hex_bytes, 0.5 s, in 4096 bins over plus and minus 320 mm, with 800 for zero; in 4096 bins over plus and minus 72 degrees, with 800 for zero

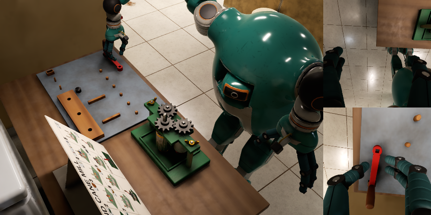R -183 838 1117, -1 100 -1, -69 -1 -73, 30, tips 0 -24 146, 12 23 147, -12 23 147. L 297 622 415, 0 100 0, -57 0 82, 126, tips 0 75 145, 12 -74 147, -12 -74 147. Base. Camera 928, 1 73 69, 100 -2 0

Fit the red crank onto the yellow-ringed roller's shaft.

7057C38458037FF93BC2F800800800800800800800800800800800800800800800000800800800800800800800800800800800800
